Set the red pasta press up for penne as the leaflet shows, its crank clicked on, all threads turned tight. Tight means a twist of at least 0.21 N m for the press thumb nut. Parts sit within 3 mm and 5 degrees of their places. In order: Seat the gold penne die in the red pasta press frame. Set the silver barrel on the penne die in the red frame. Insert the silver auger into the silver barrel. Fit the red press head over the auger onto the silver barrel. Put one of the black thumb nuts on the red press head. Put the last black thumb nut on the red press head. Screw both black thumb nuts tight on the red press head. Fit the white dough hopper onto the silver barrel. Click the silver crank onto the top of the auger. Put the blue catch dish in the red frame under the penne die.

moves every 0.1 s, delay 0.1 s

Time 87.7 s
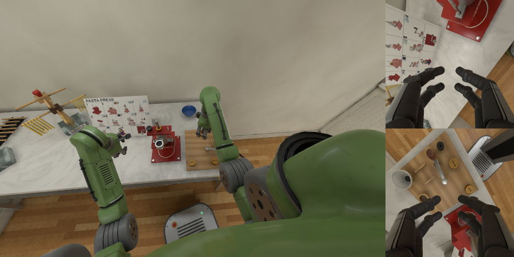C554 R517648355499600497450497413032t518476646i518524646m482524647r482476646e534607286 L406643333483589542539545420020t518519647i518482646m482482646r482518646e441627246

R549525485499509499500
R549525483499510499500
R548525482499509499500
R546527482500509499500
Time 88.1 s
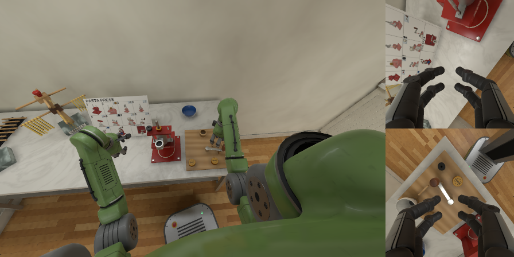C554 R536659349499600496439496421032t518476646i518524646m482524647r482476646e539614278 L406643333483589542539545420020t518519647i518482646m482482646r482518646e441627246

R543531483500508499500
R536538485500507499500
R527543489500505499500
R517539493500503499500
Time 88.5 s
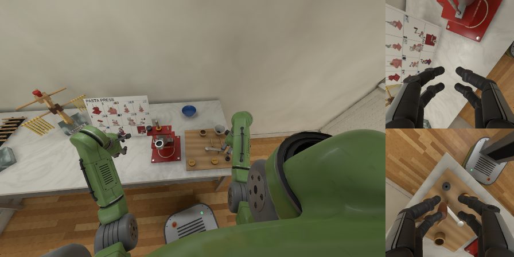C554 R553673343498600496431496428032t518476646i518524646m482524647r482476646e541622271 L406643333483589542539545420020t518519647i518482646m482482646r482518646e441627246

R510529496
R505516497
hold
hold
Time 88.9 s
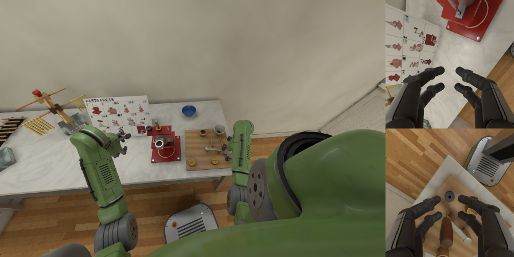C554 R557684341499600495430496429032t518476646i518524646m482524647r482476646e541628269 L406643333483589542539545420020t518519647i518482646m482482646r482518646e441627246

hold
hold
hold
R499499500
R498499500
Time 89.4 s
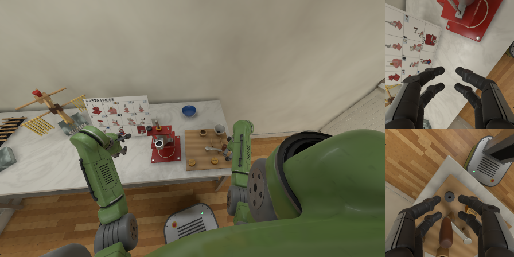C554 R557683341499600496430496429032t518476646i518524646m482524647r482476646e541628269 L406643333483589542539545420020t518519647i518482646m482482646r482518646e441627246

hold
R499500499
hold
hold
R500512498502501500500
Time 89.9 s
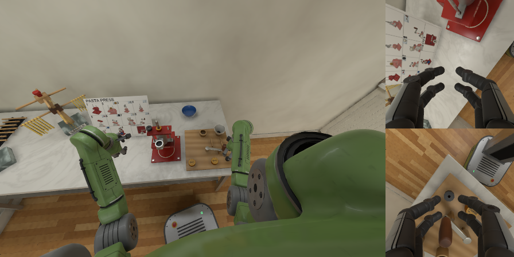C554 R556684342499600496430496429032t518476646i518524646m482524647r482476646e541628269 L406643333483589542539545420020t518519647i518482646m482482646r482518646e441627246

R500525498503501500500
R500532497503501499500
R500530498503500499500
R500526498
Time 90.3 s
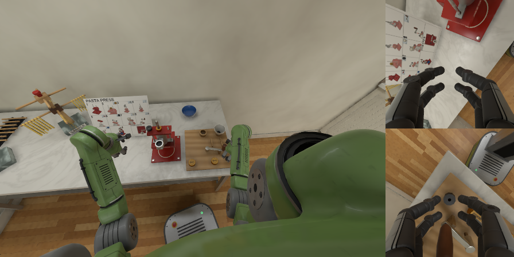C554 R556693341500600499429499430032t518476646i518524646m482524647r482476646e541632266 L406643333483589542539545420020t518519647i518482646m482482646r482518646e441627246

R500520499
R500512499
hold
hold
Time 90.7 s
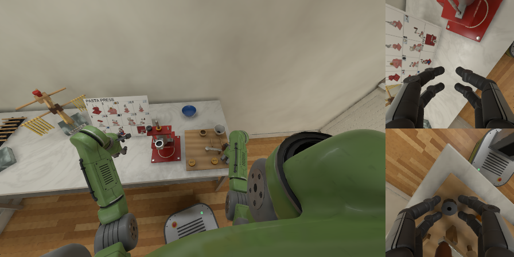C554 R556701341500600499429499429032t518476646i518524646m482524647r482476646e541634266 L406643333483589542539545420020t518519647i518482646m482482646r482518646e441627246

hold
Rt500504500i500496500m500495500r500505500
hold
Rt500504500i500496500m500495500
Rt500504500i500496500m500495500r500505500
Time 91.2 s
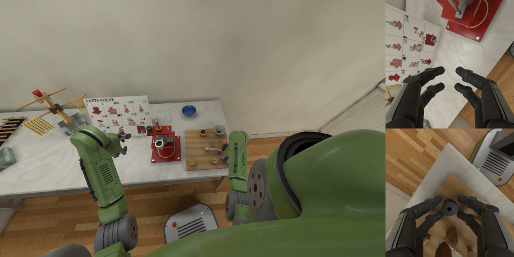C554 R556701341500600500429500429027t518478646i518522646m482521647r482479646e541634266 L406643333483589542539545420020t518519647i518482646m482482646r482518646e441627246

Rt500504500i500496500m500495500r500505500
Rt500504500i500496500m500495500
Rt500504500i500496500m500495500r500505500
Rt500504500i500496500m500495500r500505500
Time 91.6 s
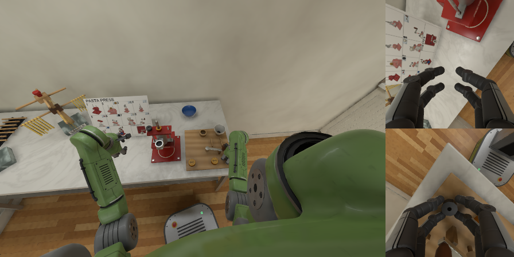C554 R556701341500600500429500429018t518483646i518517646m482516647r482484646e541634266 L406643333483589542539545420020t518519647i518482646m482482646r482518646e441627246

Rt500504500i500496500m500495500r500505500
Rt500504500i500495500m500495500r500505500
Rt500499500i500495500m500499500r500505500
Rt500502499i500497498m500496498r500504498
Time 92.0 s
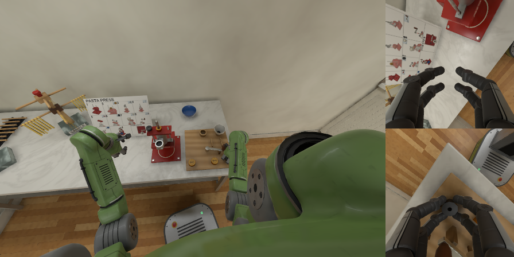C554 R556701341500600500429500429010t518487647i518513647m482511647r482489647e541634266 L406643333483589542539545420020t518519647i518482646m482482646r482518646e441627246

Rt500505498i500493497m500491496r500508496
Rt500510496i500489495m500486494r500512494
Rr500512494
Ri500489495
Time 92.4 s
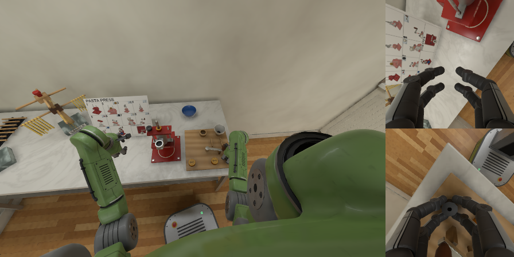C554 R556701341500600500429500429007t519488646i518512646m482509646r482490646e541634266 L406643333483589542539545420020t518519647i518482646m482482646r482518646e441627246

R500494499
R500484499
R500476499
R500475498
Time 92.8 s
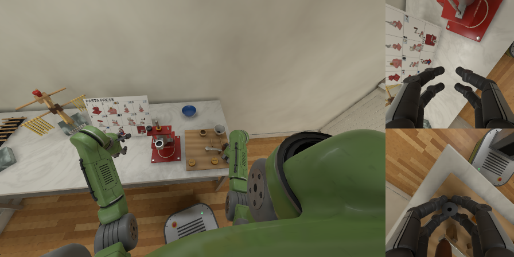C554 R556698341500600500429500429006t519489646i518511646m482509646r482491646e540633266 L406643333483589542539545420020t518519647i518482646m482482646r482518646e441627246

R500481499
R500491499
hold
hold
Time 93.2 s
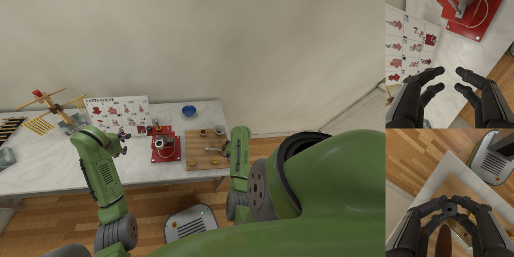C554 R556690341500600500429500429006t519489646i518511646m482509646r482491646e541631266 L406643333483589542539545420020t518519647i518482646m482482646r482518646e441627246

hold
hold
R498485501 L506495506497498495500
R494470503500499500500 L512490514493496490500
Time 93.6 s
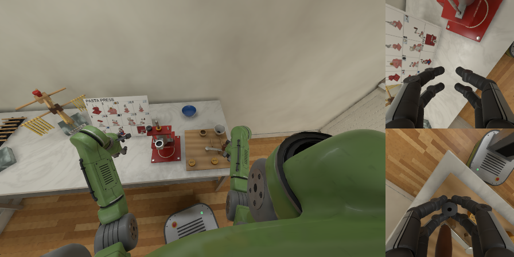C554 R556689341500600500429500429006t519489646i518511646m482509646r482491646e540630266 L407642334485590540541543419020t518519647i518482646m482482646r482518646e440626248

R489455506500497500500 L516485519491494486500
R484450508500496500500 L518485520491494485500
R475451513500494500500 L519484521490494485500
R465459517499492500500 L519484520490493485500
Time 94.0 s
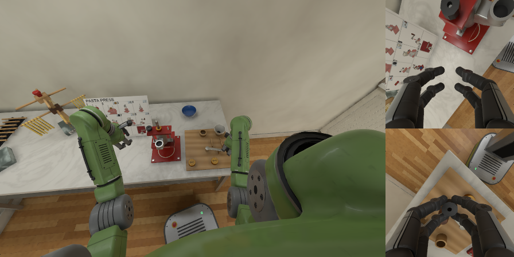C554 R549670345500600501433501426006t519489646i518511646m482509646r482491646e541623269 L414637342501596527555522419021t518519647i518482646m482482646r482518646e436615262

R457467521499489501500 L518484520490493485500
R452473522500488501500 L518485520490494485500
R450476521500488501500 L518484521489494486500
R449476520500488500500e488487529 L518485520489493486500
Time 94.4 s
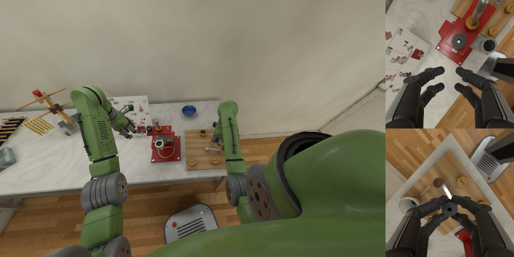C554 R533660353500600500444500417006t519489646i518511646m482509646r482491646e540618277 L421631349517597515563501423021t518519647i518482646m482482646r482518646e433606273

R449475518500487501500 L516487517490494488500
R449475516500486501500 L513489513492495490500
R448474512500486501500e489490516 L508493507495497494500e497477511
R448472510501486501500
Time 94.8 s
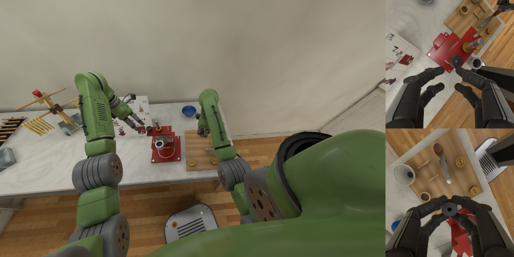C554 R512651360500600499461500408006t519489646i518511646m482509646r482491646e534612288 L428627356531595503568480429021t518519647i518482646m482482646r482518646e431593283

R448472507500486500500 L501498498501500499500
R448472504500485500500
R447471502500485501500
R448471499500485501500
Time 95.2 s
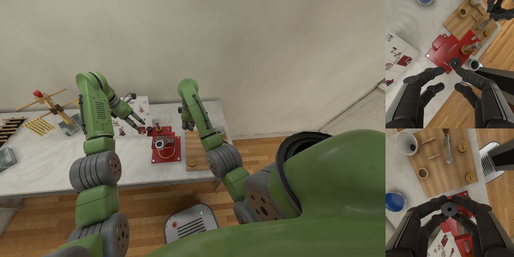C554 R488639363501600499483500401006t519489646i518511646m482509646r482491646e522602299 L428628356533594503568479429021t518519647i518482646m482482646r482518646e431591284

R448475495501484501500 L500500499
R450480491501484501500i501490496m501489495r501510496
R458492489500487501500
R471502490500490501500
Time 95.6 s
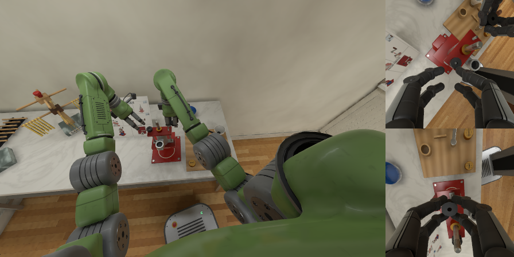C554 R468631360501600500504500400006t519489646i518511646m482509646r482491646e512595302 L428628356533594503568479429021t518519647i518482646m482482646r482518646e431591284

R486506494
R496502498
hold
hold
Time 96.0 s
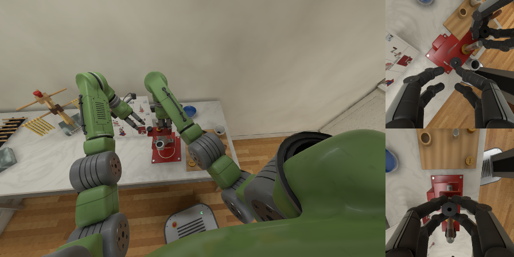C554 R464633359500600500509500400006t519489646i518511646m482509646r482491646e510596302 L428628356533594503568479429021t518519647i518482646m482482646r482518646e431591284

hold
hold
R501499498
R502499498
hold
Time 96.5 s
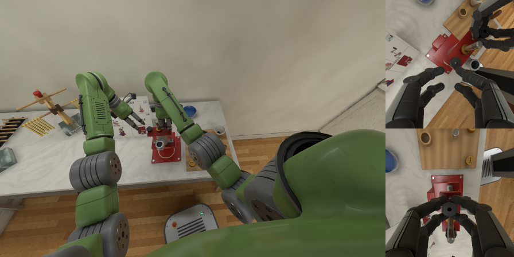C554 R464633359500600500508500400006t519489646i518511646m482509646r482491646e510596302 L428628356533594503568479429021t518519647i518482646m482482646r482518646e431591284

hold
hold
R501501499
R501503499
R501505499
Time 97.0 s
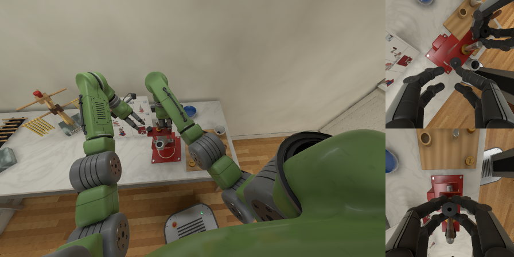C554 R464633359500600500508500400006t519489646i518511646m482509646r482491646e510596302 L428628356533594503568479429021t518519647i518482646m482482646r482518646e431591284

R501506499e500501501
R501507499e500500501
R501507499
R501506498i501490496m501489495r501510496
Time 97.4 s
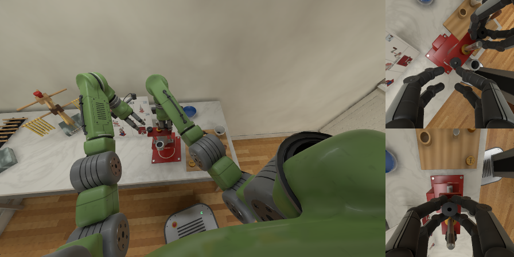C554 R464637359500600500508500400006t519489646i518511646m482509646r482491646e510598302 L428628356533594503568479429021t518519647i518482646m482482646r482518646e431592284

R501504498i501490496m501489496r501510496
R501502499i501490496m501490496r501511496
Rt499508497i501490496m501490496r501511496
Ri501490496m501489495r501511496
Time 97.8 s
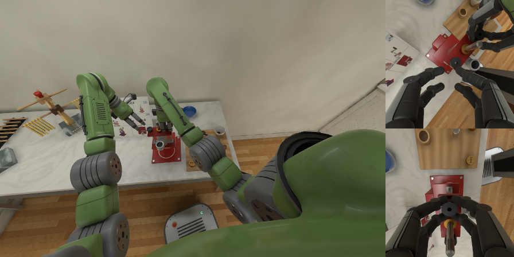C554 R464639359500600500508500400006t519489646i518511646m482509646r482491646e510599301 L428629356533594503568479429021t518519647i518482646m482482646r482518646e431592284

Ri501490496m501489495r501511495
R501499499i501490496m501489495r501511495
R501501499i501490496m501489495r501511495
R501504499i501490495m501489495r501510495
R501506499i501490495m501489495r501510495
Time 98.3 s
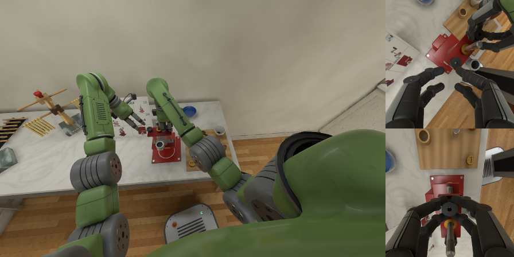C554 R464639359500600500508500400006t519489646i518511646m482509646r482491646e510599301 L428628356533594503568479429021t518519647i518482646m482482646r482518646e431592284

R501505499i501490496m501489495r501510496
R501503499i501490496m501489495r501511496
Rt499507497i501490497m501489495r501511496
Ri501490496m501489495r501511495
Ri501490496m501489495r501511495
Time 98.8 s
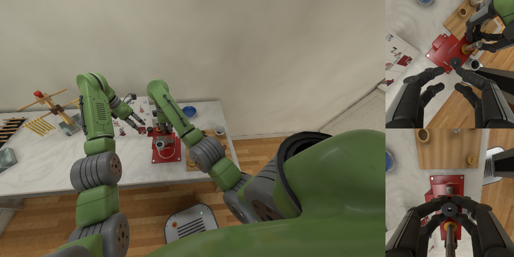C554 R464641359500600500508500400005t519489646i518511645m482509646r482491646e510601302 L428628356533594503568479429021t518519647i518482646m482482646r482518646e431592284

Rt499505497i501493497m501491496r501508496 L503500500
R503498499500499505500t500502499i500497499m500497499r500503499 L512506500
R504494500499498512500t500499500i500501500m500501500r500499500e514502497 L522512500500500501500
R504491500499498516500t500499500i500501500m500501500r500499500e517501495 L526517500
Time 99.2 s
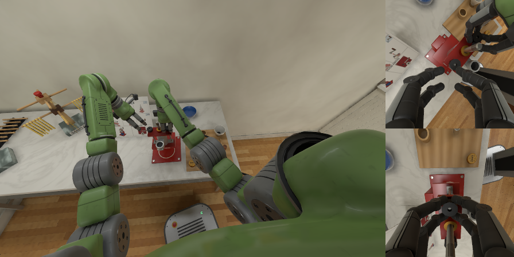C554 R464640359493600499510500400007t519489646i518512646m482510647r482490646e514602300 L433631356532595503568479429021t518519647i518482646m482482646r482518646e433595283

R504487500499498516500t500498500i500502500m500501499r500499500e516503497 L523517500e506510501
R504485499499498516500t500497500i500502500m500501499r500498500 L515516499
R503486499500496515500t500495500i500505499m500505499r500494499 L508511499
R501494499504482510500i500504500m500507500r500494500 L503508499
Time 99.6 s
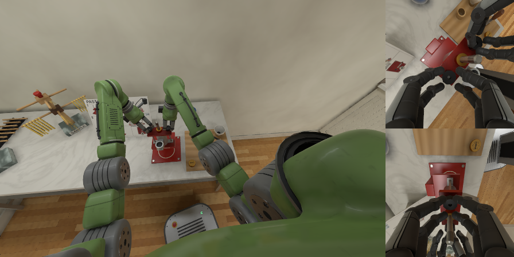C554 R464635359471596498513501401013t519485646i518515646m482513646r482487646e519603299 L438637357532595503568479430021t518519647i518482646m482482646r482518646e435599283

R500498499510467505500t500497501
R500500499514458502500t500498501i500502501r500497501
R500500500515457501500
R501500499515457501500
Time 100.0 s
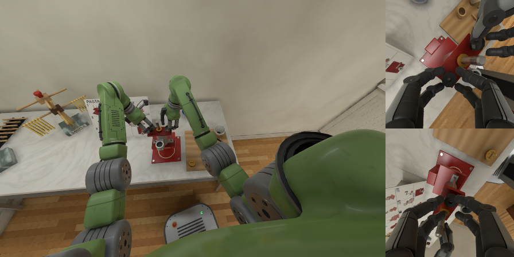C554 R464634360468595497560518422020t519482647i518518646m482518646r482482647e520607300 L439638357532595503568479429021t518519647i518482646m482481646r482518646e436600282

R501502498514458501500
R501506498512466501500
R500510499508476501500
R501509499504488500500
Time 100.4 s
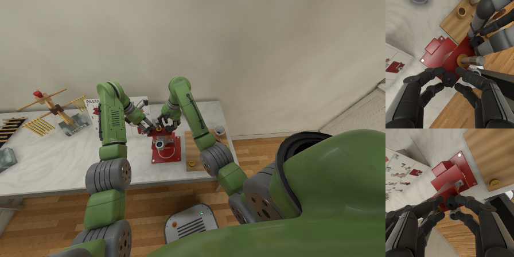C554 R464637359468595497588529463020t519482647i518518646m482518646r482482647e519611301 L439638357532595503568479429021t518519647i518482646m482481646r482518646e436600283

R501504499502496500500
hold
hold
hold
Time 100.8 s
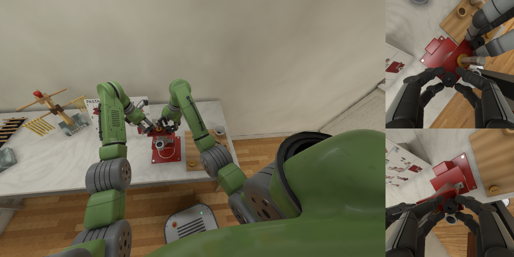C554 R464638359468595497590530467020t519482647i518518646m482518646r482482647e520612300 L439638357532595503568479429021t518519647i518482646m482481646r482518646e436600282

hold
R499500499499501498500t500505500i500496500m500496500r500505500 L501501499500501502500t500495500i500504500m500505500r500496500
R498502499499502495500 L501502499500501504500
R499503499500502494500t500505500i500495500r500506500 L501503498500501506500t500495500i500505500m500501500r500496500
R499503498499505494500t500504500i500495500m500496501r500504500 L501504498501505506500t500496500i500505500m500499500r500496500
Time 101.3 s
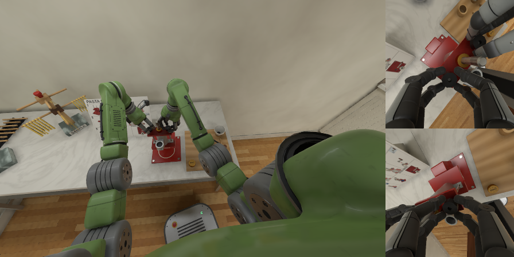C554 R464639359472596497590525465013t519486647i518515646m482516646r482485647e518611301 L439639357529596503568482429013t518514647i518485646m482483647r482515646e436600283

R500502498494522496500t500501500i500499500m500499500r500502499 L502503498506523504500t500498499i500502499m500504499r500498499e503503502
R501501499489542498500t500504498i500495498m500495498r500507497 L501501499511542502500t500495497i500506497m500509497r500493497
R501501499487554498500t500507497i500490496m500490495r500512495 L500500499513553501500t500493496i500511495m500514495r500489495
R500501499487556498500t500510495i500486494m500485493r500516493 L500499499514556501500t500492497i500511495m500513495r500487495
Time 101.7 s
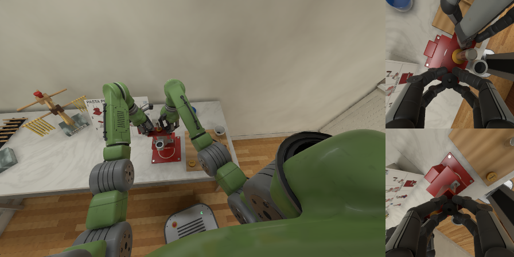C554 R464640359476597497563514424007t519489646i518512645m482514646r482488646e518608300 L439641357524597502526495404005t519510645i518489645m482487646r482512645e438600282

R500500498486556499500 L501499499514556501500t500493497i500512495m500513495r500488495
R501499498486556499500t500509496i500486494m500485494r500515493 L501499499514556501500t499493497i500512495r500487495
R500499499486556499500t499508497e500493500 L501498499514556501500e500488499
R500499499486556499500 L501498499515556501500
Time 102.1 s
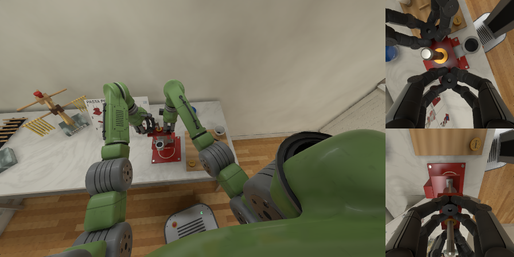C554 R464641359477597498490495401002t519493644i518510645m482513646r482490645e518604299 L439641357524597501450514414003t519509644i518489645m482488646r482511645e438596281

R500499499486556499500t499505498i500490496m500487495r500512495 L501498499515556501500i500513494
R500499498486556499500t499506498i500488495m500486494r500513495 L501499499515556501500t500496498i500511495m500510495r500489495
R500499498486556499500t499505498i500489495m500487494r500511496e500494500 L502499500514556501500t500495498i500512494m500512494r500487494e500498501
R500499499486556500500t499506497i500488494m500485493r500512495e500500502 L502499499514556501500
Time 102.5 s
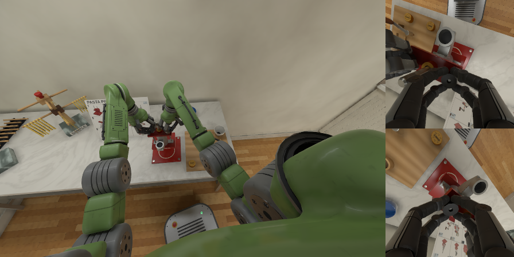C554 R464641359477597498423480440001t519492645i518510645m482513646r482492644e519601298 L439641357524597502405524478001t519507643i518490645m482490645r482512645e438594281

R500499499486556499500t499507497i500488494m500485493r500513495e500503502 L501499499514556501500t499496499e500500501
R500499499486556499500i500487494m500485493e499501502 L501499499515556501500e499503501
R499498499486556499500m500485494 L501499499515557500500
R499498499486556500500e499498503 L501499499515556500500e499502501
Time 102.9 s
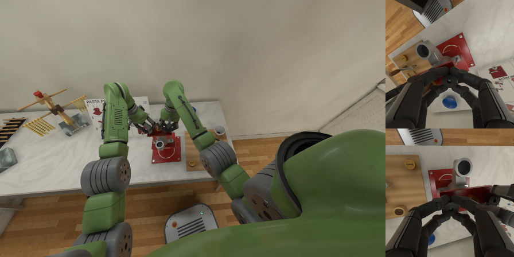C554 R464641359477597498403477506001t519492645i518510646m482511645r482494643e519601298 L439640357523597502414520548000t519507643i518490644m482490645r482511645e438593281

R499498500486555500500 L501500499515556500500
R500498500485556500500 L502500499515556500500e500504500
R500498500485556500500 L502500499514556500500t499498500
R500499500485557500500 L502500499514556500500t499496499i500511496e499503500
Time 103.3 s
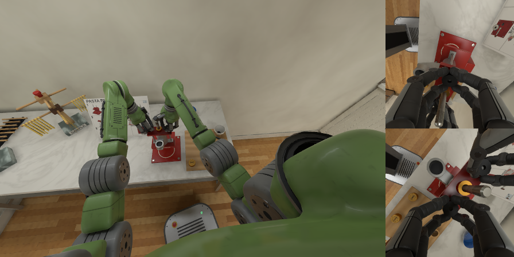C554 R464640359477597498437487576001t519492645i518509646m482510644r482494642e519598297 L439639357523597502474505597000t520507643i518490643m482490645r482511645e438591281

R500499500486556500500m500489497r500509498 L502501499515556500500
R500499500486556501500t499507497i500489494m500490497 L502501499515556499500e499503500
R500499500486556501500r500509498e502494500 L502501499514556499500e498504501
R500499500486556501500t499506497i500490494m500491497r500508498 L502501499513556500500
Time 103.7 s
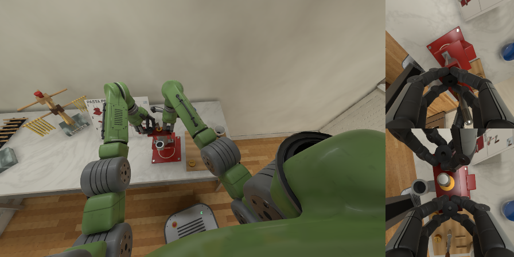C554 R464641359478597498511505599002t520492646i518509646m482509644r482493643e520593297 L439641357523597502551486585000t520508644i518491643m482490645r482511645e438593281

R500499500486556501500t499505498i500492496m500493499r500507499e500503502 L502500499514556500500e499503502
R500499500486556501500t499504498i500494497m500495500r500505499 L502500499514557500500
R500500499486556500500t498503499i500495498m500497500r500505499e501502500 L502500499514556500500e499501501
R500500500487553500500t498501499i500496498m500498500r500503499 L502501499513552500500
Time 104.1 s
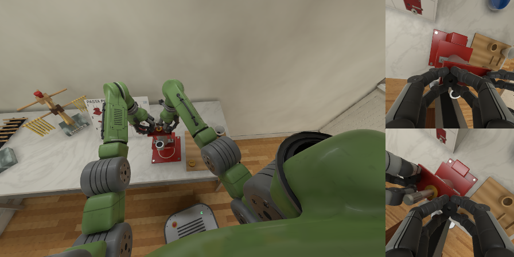C554 R464640360477597497583521552001t520492646i518509646m482509645r482492645e520592297 L438640357523597502597476510002t520509645i518491644m482491643r482511645e438592281

R500500500492534500500t499500500i500498499m500499501r500502500 L502500500509534500500
R500500499497514501500m500499501r500501500 L503500500504514499500m500507498r500489495
Rt499500500i500499500m500500501e496525506
Ri500499500r500500499 L503500499501500499500
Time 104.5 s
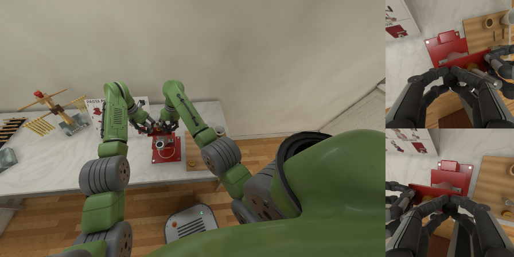C554 R464640360476597498595524522002t520491646i518509646m482510646r482491646e520593297 L438640357523597501595477479003t521509645i518491645m482492642r482511644e438591281

Ri500500501e496524507
hold
Rt499499500i500501500m500501500 Lt499494497i500509496m500505499r500492497
R501496500500499503500t499497500i500503500m500502500r500498500 L503496499501499496500t499498499i500503499m500502500r500497499
R501492500500498505500t499494500i500506500m500506500r500494500 L502491499501498494500t500501500i500499500m500499500r500501500
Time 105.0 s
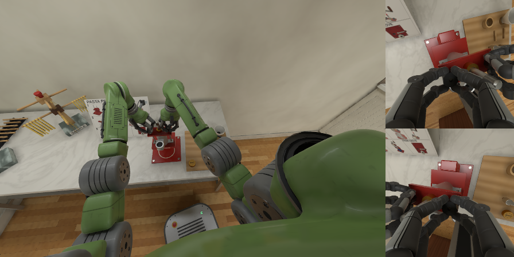C554 R464640359476597498595524522003t520491646i518509646m482510646r482491646e520593297 L438640357523597501595478479003t521509645i518490645m482491642r482510645e438591281

R501486500500498506500t499492501i500509501m500508501r500491501 L501485500501498493500t500502500i500499500
R502482500502494507500t499493500 L501481500501494493500t500502500i500500499m500499499r500503500
R502487499507477505500t500496500i500505500m500503500r500494500 L502487498494477495500t500503500i500499499m500500499r500503500
R502496498514458503500t500498500i500502500r500498500 L501495498487458497500t500504500i500497500m500500499
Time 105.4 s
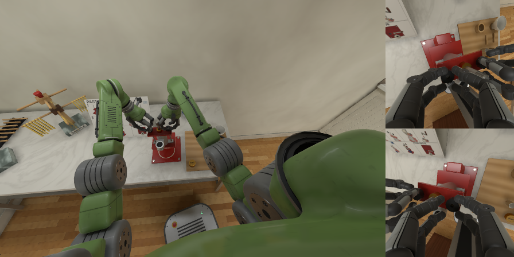C554 R464635359468595497590532529019t518482646i518518647m482518647r482483647e522594296 L439635357532595503594469485006t521511645i518488645m482488643r482512645e437590281

R501499499518448502500m500501500 L500500499482448498500t499505501i500496501m500496502r500503501
R501500499518446502500m500499500 L500500500482447498500t498505501i500495501m500496503r500504501
R500500499518446502500m500499500 L500500499481446498500i500496501m500496503
R500500499519446502500 L500499499481446498500i500497501m500497502r500503501
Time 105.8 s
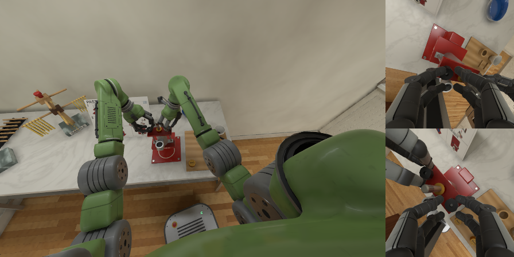C554 R464635359467594496538517591022t519481646i518519647m482519647r482481647e521598297 L439635357533594503571473565017t519517646i518484646m482484645r482516646e436594282

R501500499519446502500 L500499498481446499500t499501500
R501499498519446501500 L501499498482446499500
R501499499518447501500 L501500498482446499500m500499500
R500499499518446502500 L501500499481446498500e499504503
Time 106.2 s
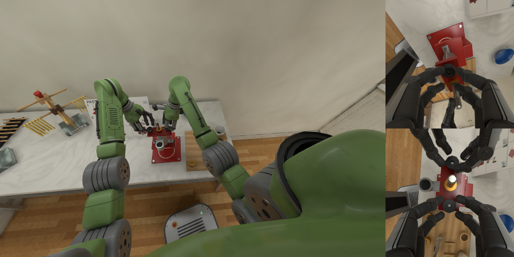C554 R464635359468595497473494596022t519481646i518519647m482518647r482481647e521601298 L439635357533594503514492599020t518518646i518482646m482483646r482518646e435597283

R500499499518446502500e498506505 L500499499481447498500e499498503
R500500499519446502500e499501502 L500500499481447498500e500497502
R500499499519446502500 L500499499482446499500
R501500498518446502500 L501500498481446499500e500501502
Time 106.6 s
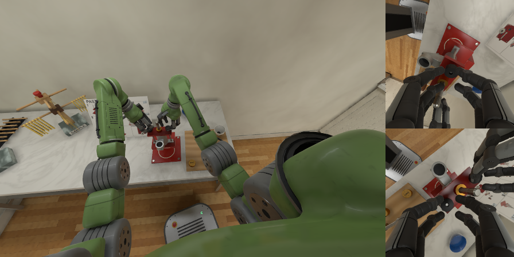C554 R464634359467594497416472546022t519481646i518519647m482518647r482481647e520603299 L439634357533594503443518580020t518518646i518482646m482482646r482518646e435598283

R501499498518446502500e498505505 L501499498481446498500e500498501
R501499499519447502500 L501499499481446498500
R500500499519447502500 L500499499482446499500e500500502
R500500499519446501500e498506504 L500500499482446499500e500498501
